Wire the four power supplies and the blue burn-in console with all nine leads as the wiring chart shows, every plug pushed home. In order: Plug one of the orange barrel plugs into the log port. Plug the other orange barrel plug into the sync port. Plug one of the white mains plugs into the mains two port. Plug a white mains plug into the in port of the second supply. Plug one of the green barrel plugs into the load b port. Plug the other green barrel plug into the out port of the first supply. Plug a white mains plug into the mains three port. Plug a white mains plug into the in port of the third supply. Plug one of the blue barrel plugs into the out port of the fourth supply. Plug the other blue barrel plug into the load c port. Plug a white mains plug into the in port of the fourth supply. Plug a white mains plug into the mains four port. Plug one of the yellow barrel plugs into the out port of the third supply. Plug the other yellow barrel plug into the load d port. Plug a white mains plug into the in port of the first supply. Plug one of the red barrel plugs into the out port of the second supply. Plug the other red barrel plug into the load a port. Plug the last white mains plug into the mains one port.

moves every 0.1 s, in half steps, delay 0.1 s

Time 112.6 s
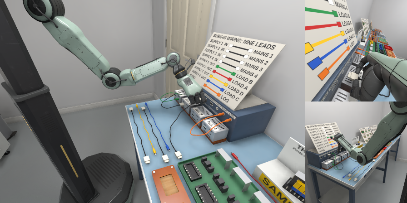C532 R558609421534593511529501404006t522538628i527574631m508552580r487549572e443579439

R493504551t504521489m500501497r500501497
R496506535
R497504518
Rm500502499r499501499
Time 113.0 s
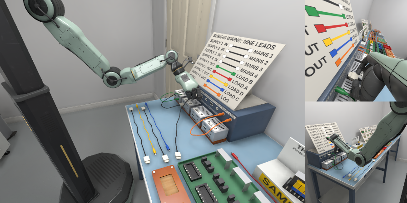C532 R557610430534594510529500404007t522537628i524574631m508553577r487550568e442579443

hold
hold
R504500502500498503500
R508502503498496507500
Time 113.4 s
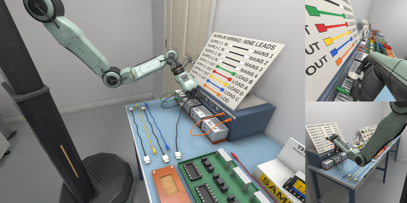C532 R557610430533594510529500404008t522537628i524574631m508554576r486551568e442579443

R511502504497494508500
R511502504497494508500
R508500503497498505500
R508500503t503523488i505477486
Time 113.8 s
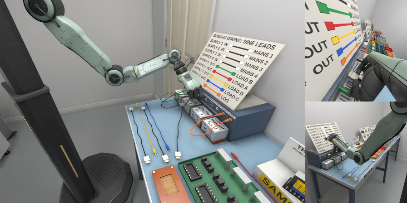C532 R559610431527596509533500405008t522537628i524574631m508554576r486551568e446577444

R508500503500500500500
R511500504
R511500504500504500500
R508500503500508500500
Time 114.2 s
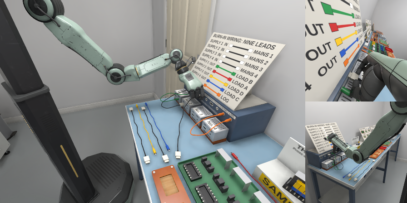C532 R561610432527596509532500405008t521538628i524574631m508554576r486551568e448575444

R507500505499506498500
hold
hold
R512500508503510500500
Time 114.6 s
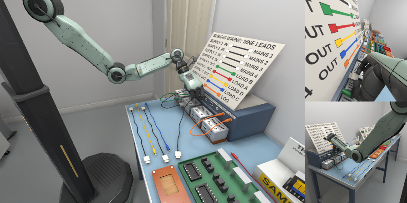C532 R561610431528596508529499404007t519538628i524574631m508554576r486551568e449574445

R518498511504518502500
R520500514503514500500
R520502514502508499500
R519506513500506500500
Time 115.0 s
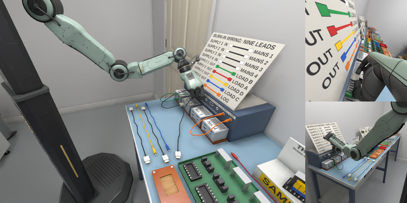C532 R562610432528596507519502402007t516539627i523575632m508554576r486551568e453571446

R519508513
R519508513500502500500
R522504513500502500500
R523506515
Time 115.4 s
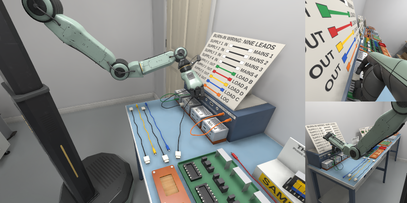C532 R563610432528596506517502401007t515539627i523575632m508554576r486551568e454570447

R525506513
R516506510500496500500
R511504507500492500500
R508504506
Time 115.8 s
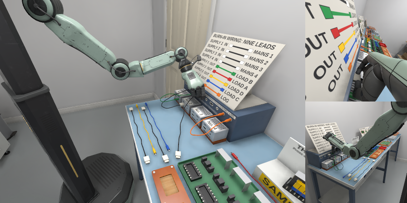C532 R564610433528596507518502402007t515539627i523575632m508554576r486551568e455569447

hold
hold
R511506509500502500500
R512508511500506500500
R513506512
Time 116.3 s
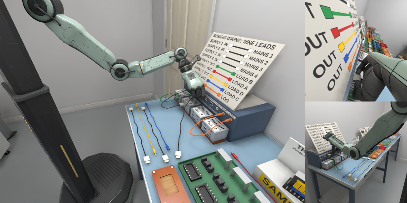C532 R564610433528596507519502402007t515539627i523575632m508554576r486551568e454570446

R516504513
R519506513500502500500
R519508513500502500500
R520506511
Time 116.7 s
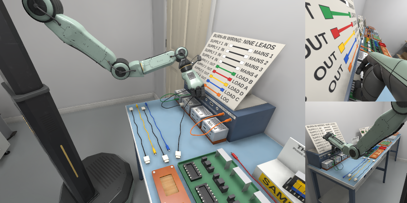C532 R564610433528596506516502401006t515539627i523575632m508554576r486551568e455569447

hold
R516504510500496500500
R510504505500490500500
hold
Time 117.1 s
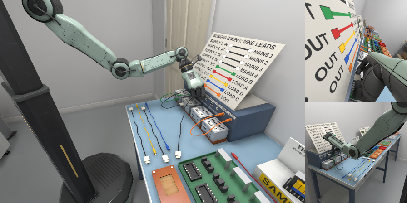C532 R564610433528596507517502401006t515539627i523575632m508554576r486551568e455569447

hold
R505502503
R500498500501498502500
R496498498
